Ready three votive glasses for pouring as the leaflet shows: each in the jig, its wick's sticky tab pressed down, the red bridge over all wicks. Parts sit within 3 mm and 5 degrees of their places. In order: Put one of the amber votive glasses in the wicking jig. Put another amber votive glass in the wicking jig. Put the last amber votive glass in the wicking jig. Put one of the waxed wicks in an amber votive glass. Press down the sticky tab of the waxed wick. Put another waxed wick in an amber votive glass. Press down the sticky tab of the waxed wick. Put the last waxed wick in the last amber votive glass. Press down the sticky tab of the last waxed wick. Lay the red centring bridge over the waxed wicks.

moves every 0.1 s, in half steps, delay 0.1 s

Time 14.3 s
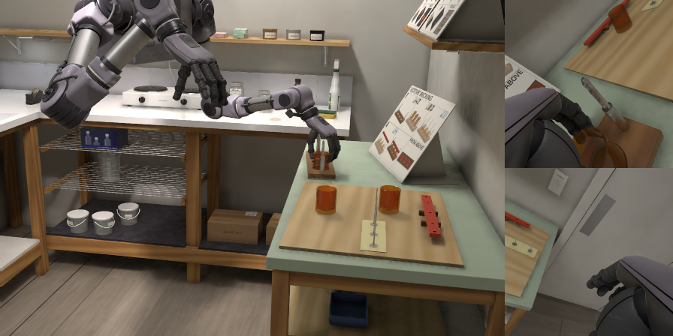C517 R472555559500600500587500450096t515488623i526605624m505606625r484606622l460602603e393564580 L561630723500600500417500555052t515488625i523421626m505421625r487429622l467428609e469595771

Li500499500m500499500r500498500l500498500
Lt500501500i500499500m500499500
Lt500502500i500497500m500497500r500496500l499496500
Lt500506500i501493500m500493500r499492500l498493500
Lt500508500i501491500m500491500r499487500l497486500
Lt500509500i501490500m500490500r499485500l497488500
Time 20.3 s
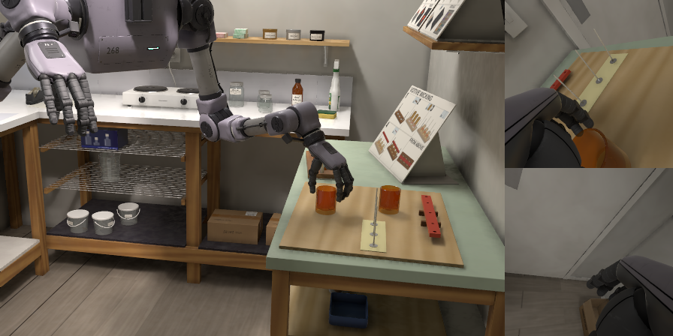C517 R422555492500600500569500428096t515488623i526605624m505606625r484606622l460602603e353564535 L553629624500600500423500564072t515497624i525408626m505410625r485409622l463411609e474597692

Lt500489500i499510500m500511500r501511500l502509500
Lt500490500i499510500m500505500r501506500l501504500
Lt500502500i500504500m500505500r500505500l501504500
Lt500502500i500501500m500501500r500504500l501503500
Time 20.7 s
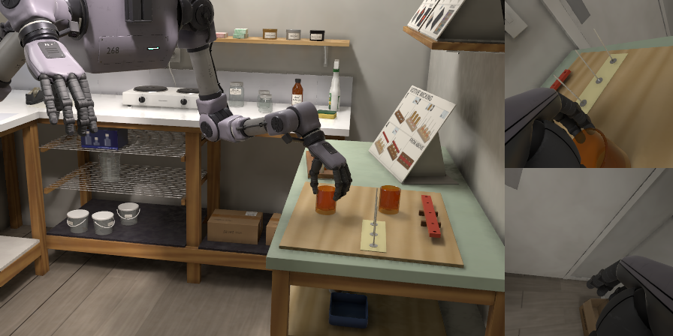C517 R422555492500600500569500428096t515488623i526605624m505606625r484606622l460602603e353564535 L553629624500600500423500564051t515487625i523420626m505421626r486422622l465422609e474597692

Lt501495499i500503499m500503499r500505500l501504500
Lt501485498i500507499
Lt501482498i499509499m500505499
hold
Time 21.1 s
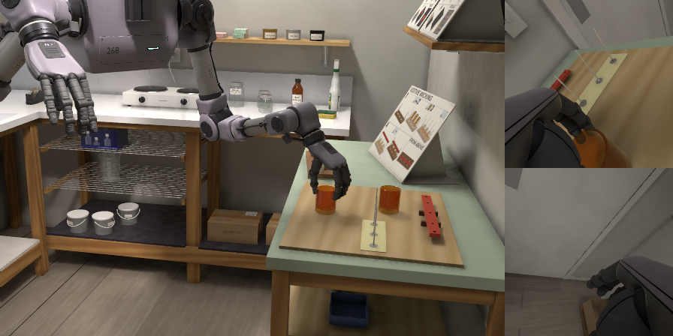C517 R422555492500600500569500428096t515488623i526605624m505606625r484606622l460602603e353564535 L553629624500600500423500564050t515486624i523422625m505421625r487427622l466426610e474597692

Lt501483498i499511499m500508499r500502500l500502500
Lm500509498
Li499511498
L500498500m500508498
L500486500
L500468500
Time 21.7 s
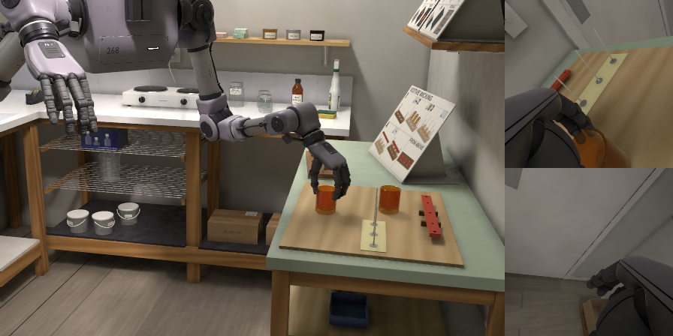C517 R422555492500600500569500428096t515488623i526605624m505606625r484606622l460602603e353564535 L553629624500600500423500564049t515486624i523422625m505422625r487429622l467428610e474597692

L502446500
L502428500
L502412498
L500404498
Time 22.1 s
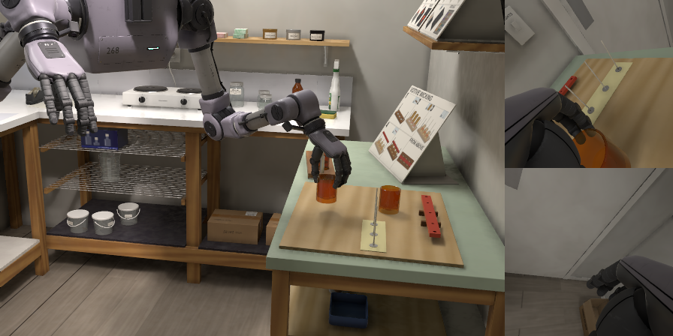C517 R422555492500600500569500428096t515488623i526605624m505606625r484606622l460602603e353564535 L553618624500600500423500564049t514486624i523423625m505422625r487429622l467428610e478596692

L500410500
L500424500
L502442500
L502460500
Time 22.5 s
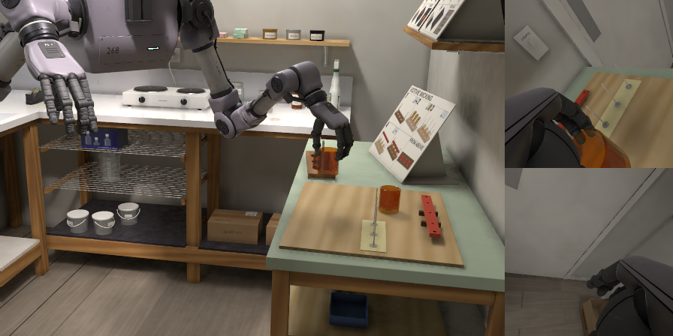C517 R422555492500600500569500428096t515488623i526605624m505606625r484606622l460602603e353564535 L553600624500600500423500564049t514486624i523423625m505422625r487429622l467428610e487594691

L500480500
hold
hold
hold
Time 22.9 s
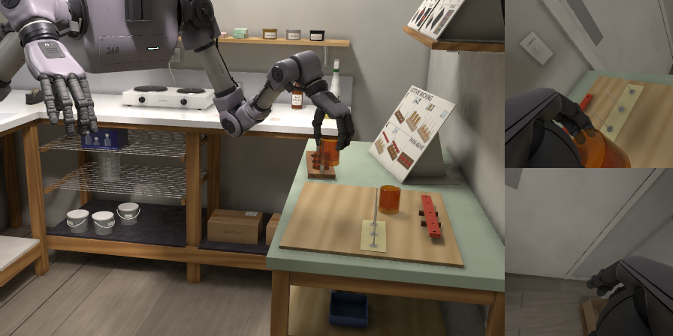C517 R422555492500600500569500428096t515488623i526605624m505606625r484606622l460602603e353564535 L553594624500600500423500564049t514486624i523423625m505422625r487429622l467428610e490592690

B499501501
B497507508
B494518522
B489531538
B484541552
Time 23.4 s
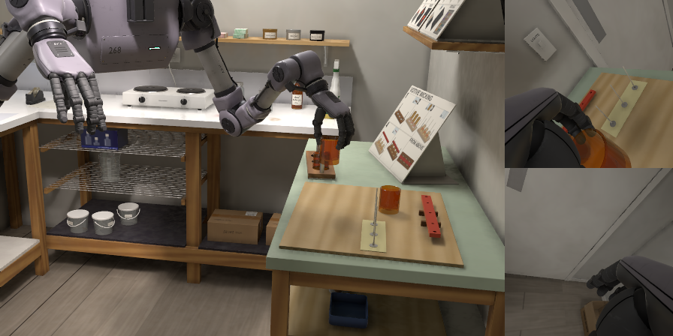C517 R428554495500600500571500430096t515488623i526605624m505606625r484606622l460602603e358564536 L555595631500600500421500562049t514486624i523423625m505422625r487429622l467428610e490592696

B480549562
L500498502 B478555569
B477556571
B477555570
